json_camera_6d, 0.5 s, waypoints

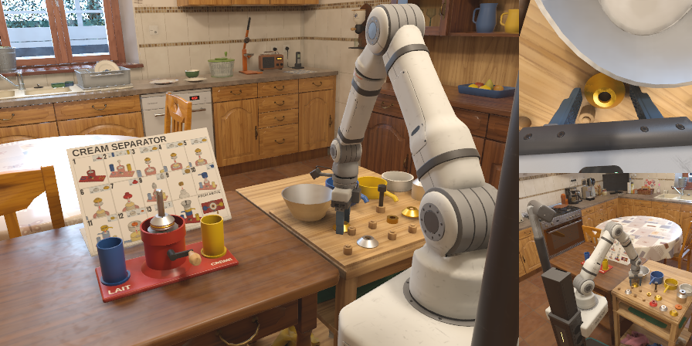R 242 148 1237, 3 94 33, 39 -31 86, 68. Base. Camera 582, -3 -94 -33
{"arm": {"position": [0.242, 0.148, 1.237], "rotation": [-0.919, -0.106, 0.381, 0.394, -0.315, 0.863], "gripper": 0.068}, "base": [0.000, 0.000, 0.000]}

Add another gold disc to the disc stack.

{"arm": {"position": [0.241, 0.149, 1.236], "rotation": [-0.919, -0.106, 0.380, 0.394, -0.319, 0.862], "gripper": 0.060}, "base": [0.000, 0.000, 0.000]}
